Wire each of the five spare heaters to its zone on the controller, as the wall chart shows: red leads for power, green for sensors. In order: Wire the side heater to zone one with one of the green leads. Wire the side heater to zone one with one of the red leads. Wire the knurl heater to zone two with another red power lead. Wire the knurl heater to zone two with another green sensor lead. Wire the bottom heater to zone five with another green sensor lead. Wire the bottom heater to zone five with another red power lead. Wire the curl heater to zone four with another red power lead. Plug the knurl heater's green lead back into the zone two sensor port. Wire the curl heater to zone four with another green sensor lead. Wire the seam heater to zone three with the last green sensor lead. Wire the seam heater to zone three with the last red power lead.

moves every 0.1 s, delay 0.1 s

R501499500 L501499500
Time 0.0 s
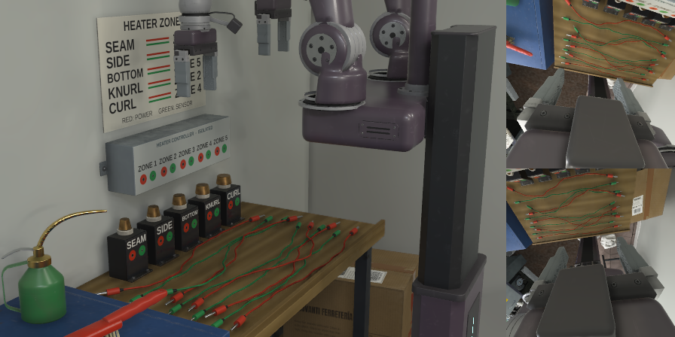C514 R510539688499600500548500588094e568448676 L466554627500600500546500589094e513452602

B497504498
B489514493
B479527486
B472535482
B471537481
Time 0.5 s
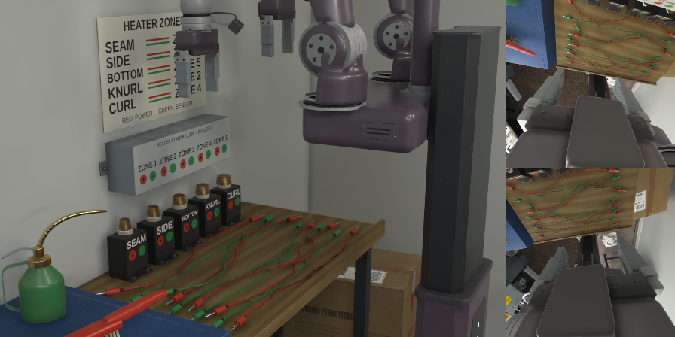C514 R515539676499600500551500586094e573448663 L469554617500600500550500586094e515452591

B475533484
B482523488
hold
R498503513
hold
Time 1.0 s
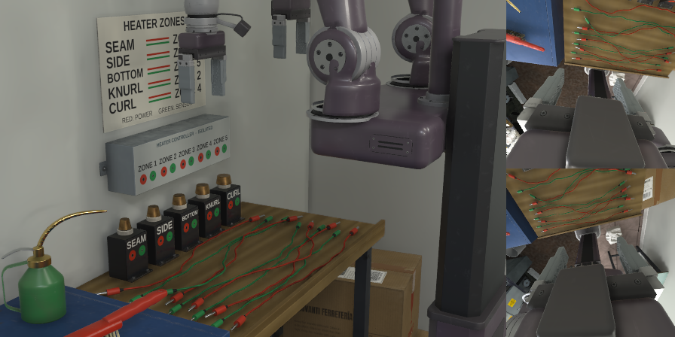C514 R518539666499600501554500584094e576448651 L471554608500600501553500585094e515452582

hold
hold
L502499490
hold
hold
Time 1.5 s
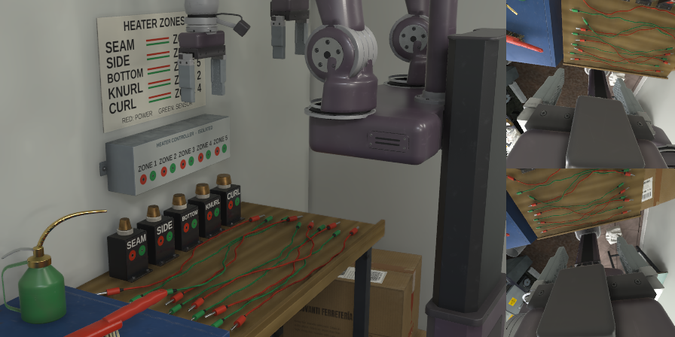C514 R519539667499600501554500584094e576448651 L471554609499600500553500585094e516452581

hold
hold
L501500501
R501504499e500505500 L501504499e500505500
R502511497e500512500 L501511498e500512500
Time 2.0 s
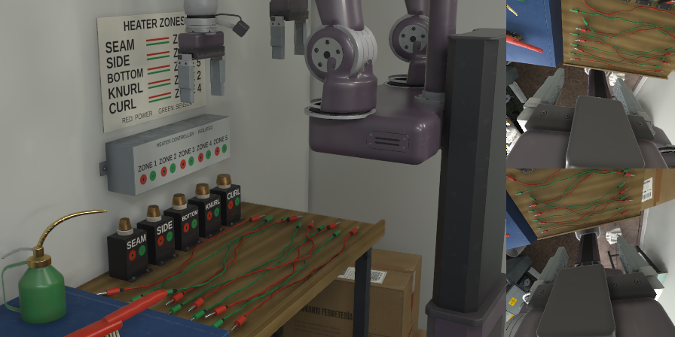C514 R518540668499600500554500584094e576449651 L470555610500600500553500585094e515453582

R501518498e500518500 L501518498e500518500
R501524500e498521501 L501524499e498521501
R501524501e498521500 L501524501e498522501
R500522500e499520500 L501521501e499521501
R501519499e500520500 L501519500e500520500
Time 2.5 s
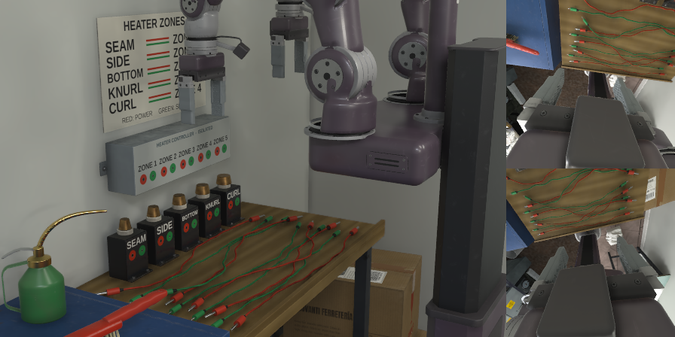C514 R518553668499600500554500584094e575459651 L470567610500600500553500585094e514464582

R502518499e501520500 L501519499e500520500
R501518499e501520500 L501518499e501520499
R501520500e500521500 L502519499e501520500
R501518500e501521500 L501517499e502520499
R501511500e504518499 L501512500e504517498
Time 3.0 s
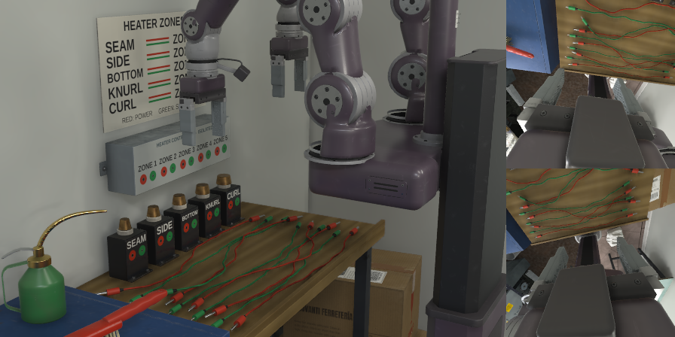C514 R518563668499600500554500584094e575471651 L470578609500600500553500585094e515475582

hold
hold
hold
hold
hold
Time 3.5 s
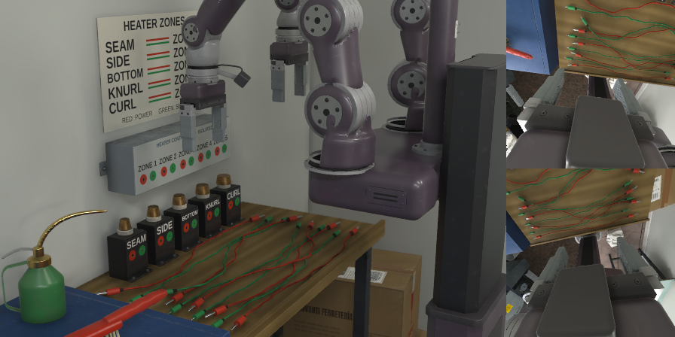C514 R518564668499600500554500584094e576473651 L471579610500600500553500585094e515477581

R501500507500501500460 L498505500501500502460
R502500517500503500460 L494512500502499504460
R504501531500505499460 L488523500504498507460
R506505542500506499500 L483533501506497510464
R508519544501507500500 L478539501508496512500
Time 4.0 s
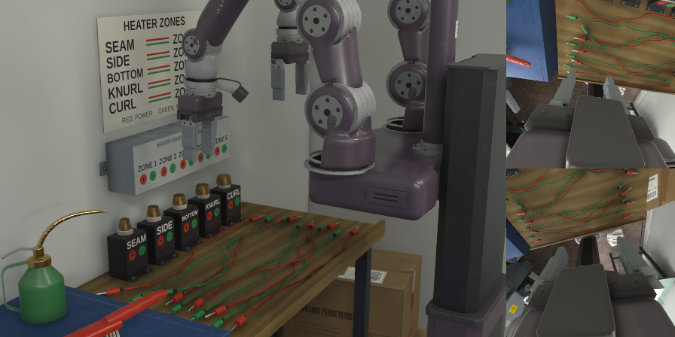C514 R520565680500600499559501581088e573474655 L465589610490599506550500586028e510480584

R509533540502507501460 L475541500508496514500
R506540536504505504471 L475540498508496515500
R502542534506504507500 L476537497508496516500
R500544533508504508500 L476536495508496516500
R499544533510504509500 L477534495508496516500
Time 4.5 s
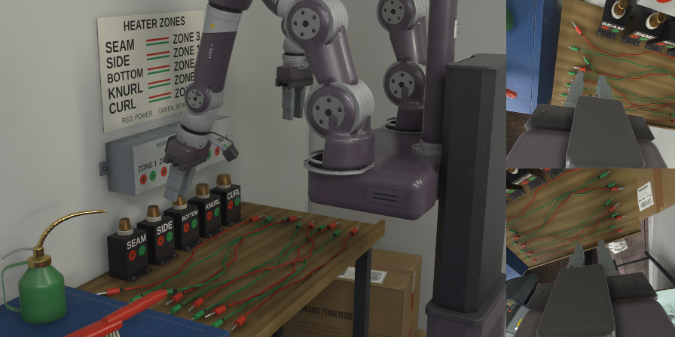C514 R522587700492600506567501574029e563479667 L451611609464592518544499590028e493493589

R496544532511503511500 L477532494507496516500
R493545531512502512500 L478531493506495516500
R489547526512502513500 L483534490505495514500
R486547521513501513500 L487535488505495512500
R486546518514500514500 L492530490503491509500
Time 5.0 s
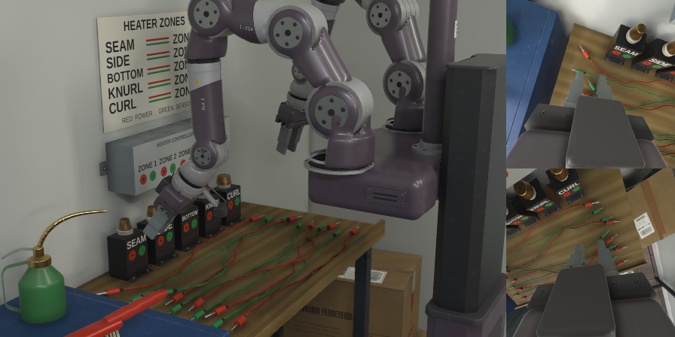C514 R516612716473593526570500572029e550494683 L440629605441577523536499593028e477516591

R486545515514500514500 L497522492501487505500
R487544513514500515500 L499513496500484502500
R489541512513502514500 L499508499500483501500
R493529509510508510500 L499505500500483501500
R496518505506515505500 L499505500500483501500
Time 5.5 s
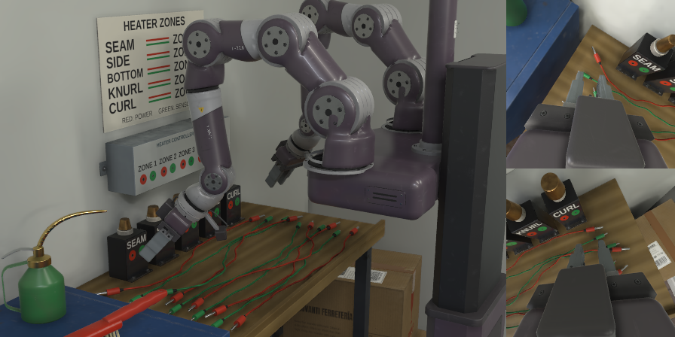C514 R510634724456576548574500568029e537522694 L438637604433574506508500600028e477526601

R498510503503518502500 L499505499499483501500
R499507502502519501500 L498505499499483501500
R500506503502519501500 L499505499500483501500
R500506503502519501500 L499505500500484501500
R500506503501518500500 L500505500499484501500
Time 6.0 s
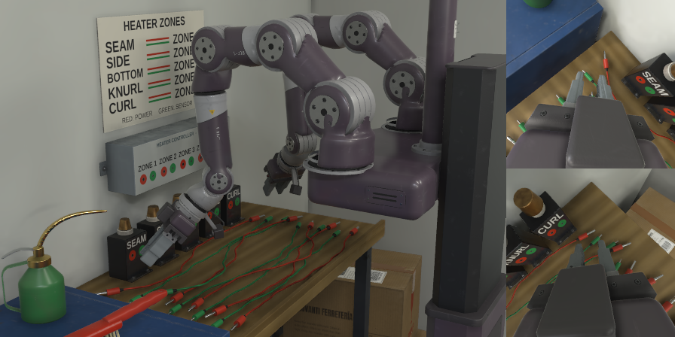C514 R509639726474573563592500538029e527528687 L437641604433573484477500597028e481530611

R500506503501518500500 L500505500499483501500
R501506503501519500500 L500505500500483501500
R501506502501519500500 L500505500500483501500
R501506502501519500500 L500505500500483501500
R501506502501519500500 L500505500499483501500
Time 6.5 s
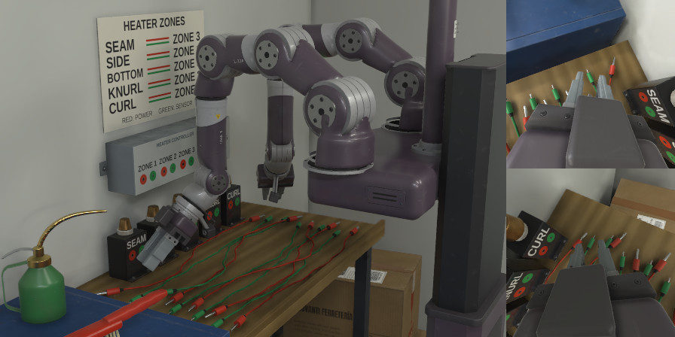C514 R509643728500572569600500500029e521534682 L437644604442571461444500583028e482535618

R501506503502518500500 L500506500499484500500
R501507504502518500500 L499507500500484500500
R500510505501519500500 L496510499500483501500
R498512506500519500500 L494512499499483501500
R496517510500518500500 L491516498500484500500
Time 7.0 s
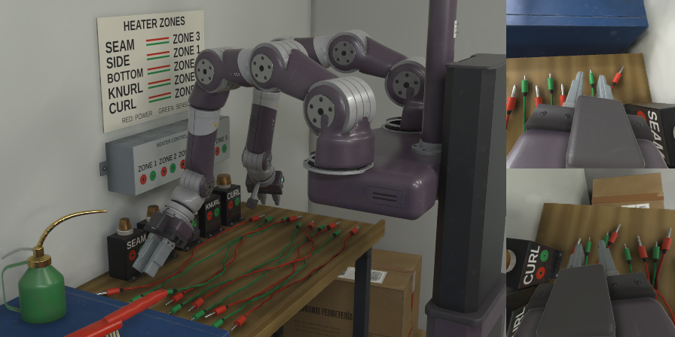C514 R508649731524571566594500465029e516543681 L434650604456571444421500562028e479544621

R495519512501516500500 L490518498500486500500
R496516510501512500500 L492514498500490500500
R497510507500508500500 L495508498500494500500
R499504503 L498503499
hold
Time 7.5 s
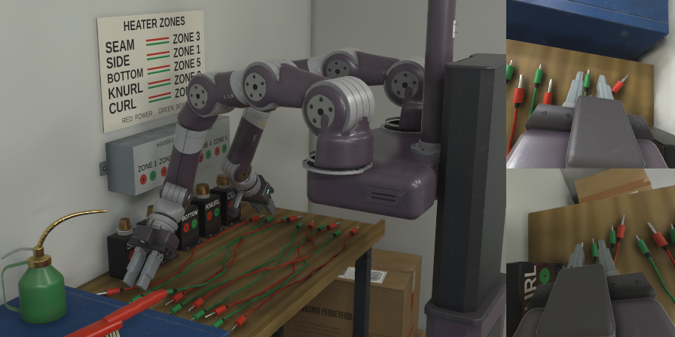C514 R506656736536571561587499450029e516555683 L431656604465571438413501550028e476554619

hold
hold
hold
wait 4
R502498499 L501499499
L501498498
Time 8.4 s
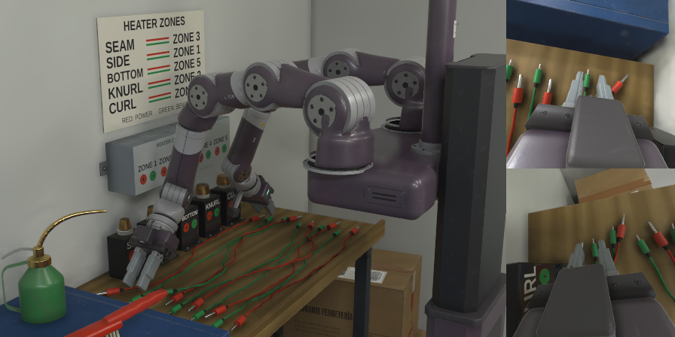C514 R506656735535571561587500451029e516555683 L431656604465571439414500550028e476554619

hold
R501499499
hold
hold
R502501497500501501491 L503503499501499501492
R503504495 L505506499501498501500
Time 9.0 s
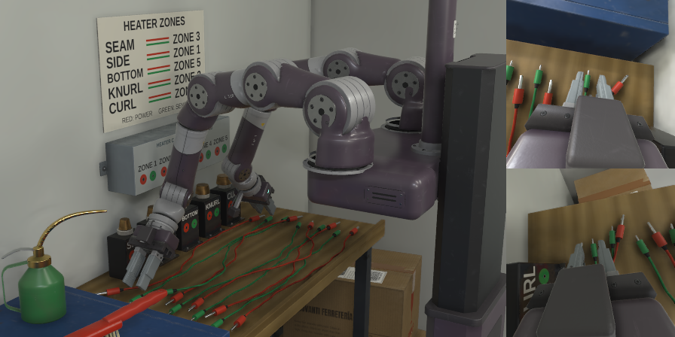C514 R506656735535571561587500450020e516555683 L431657604465571439413499549020e476554619

R503507496500501500500 L504508499
R502509499 L501509499
R501508500 L501509499
R501507499 L501507499
R501504499 L501504500
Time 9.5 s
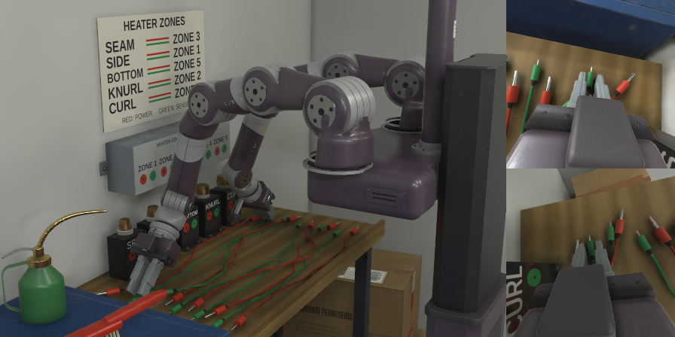C514 R507661734536571561586500449020e516560683 L432661603465571439413499549020e477559619

hold
hold
R501499499500500501481 L501499499500500500480
hold
R501499499500500500500
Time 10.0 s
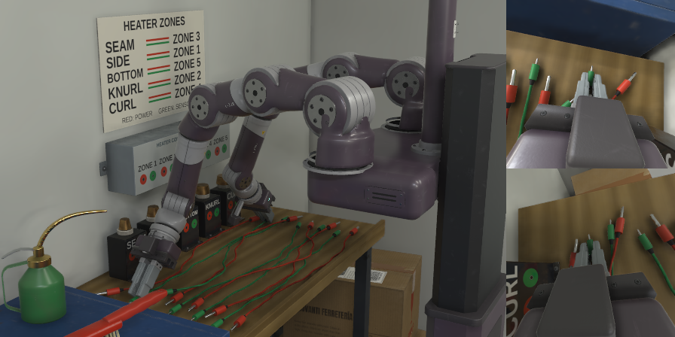C514 R507661734535571561586501449011e516560683 L432662604465571439413499549010e477559619

hold
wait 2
R502492498 L503493499
R503485495 L507485500
R505479490500497500500 L511478500500503500500
R507477487500493500500 L514476500500507500500
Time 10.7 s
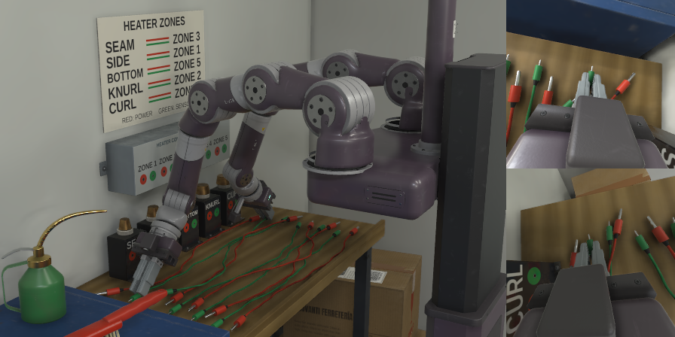C514 R507657733535571561587501450010e515553682 L433658604464571439413499550009e478552620

R507480487500488500500 L515481501500512500500
R506487486500485499500 L514486501500515500500
R502492483500483499500 L512487500500517500500
R496494478500483500500 L510484501500518500500
R491495473500483500500 L508479500500517500500
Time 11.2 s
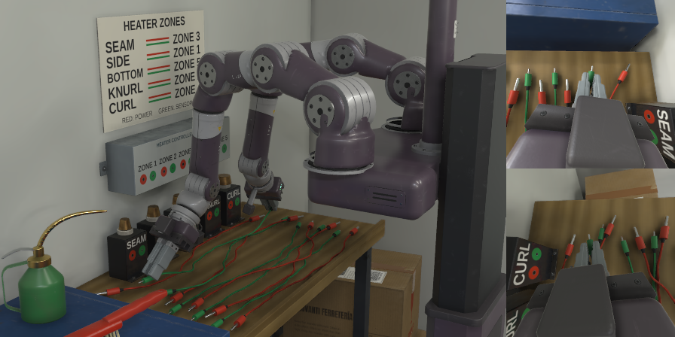C514 R509649724518571568597500475010e515542676 L440648604449571451430499571009e483539622

R486496468500483500500 L507475499500517499500
R482496465500483500500 L506473499500517499500
R480496463499482500500 L505471499500517500500
R477497461499482500500 L505469498500518501500
R476498459499483500500 L505467499500518500500
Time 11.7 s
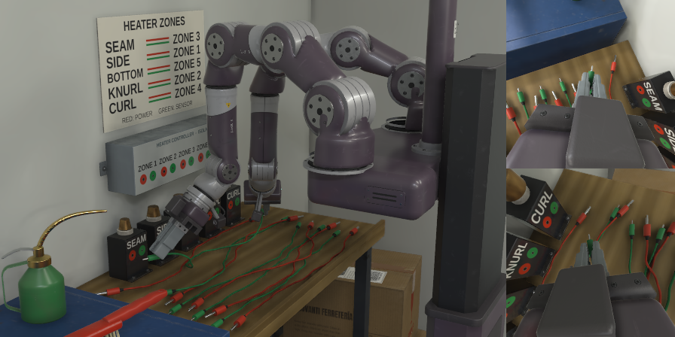C514 R499648706495571570600500508010e513539660 L444634605436571471457499590009e488523616

R474497459500483501500 L505467499499517500500
R474497458500482501500 L504466499499517500500
R474498457499482500500 L504466500500518500500
R474498457499482500500 L505466500500518500500
R473498458499482500500 L505467500500517500500
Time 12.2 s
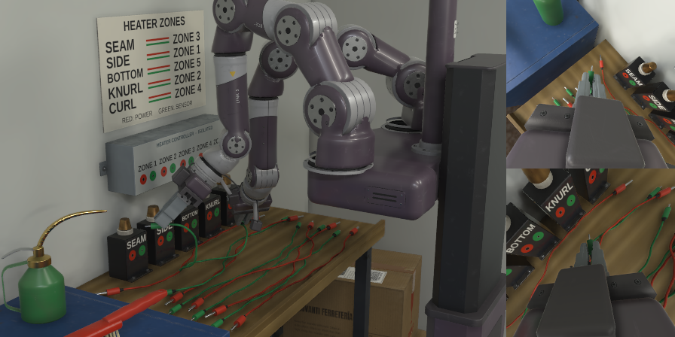C514 R483646681470571564590500543010e512538643 L447614604430571496493500600008e493504603

R474498459499482500500 L504469501500517500500
R474499462500482500500 L503471502500518500500
R472500466500482500500 L502474504501518500500
R470501472499482500500 L500480507501517500500
R470503480499483500500 L497488510500517500500
